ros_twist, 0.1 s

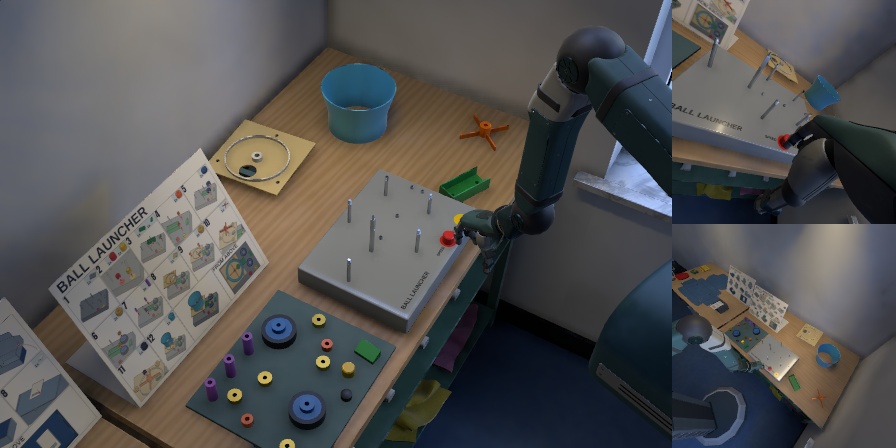R 532 -58 947, -1 1 -100, 99 -16 -1, 52, tips 15 1 125, 16 92 126, 6 44 74. Base. Camera -129 884 2249, 51 -44 -74, -65 -76 0

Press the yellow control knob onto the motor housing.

twist: {linear: {x: -0.009, y: 0.197, z: 0.008}, angular: {x: 0.22, y: -0.08, z: 0.12}}
gripper: {position: 0.041}
thumb: {thumb_x: 0.000, thumb_y: 0.034, thumb_z: -0.006}
index: {index_x: 0.000, index_y: -0.057, index_z: -0.008}
middle: {middle_x: 0.000, middle_y: 0.000, middle_z: 0.000}
cmd_vel: {linear: {x: 0.000, y: 0.000}, angular: {z: 0.00}}
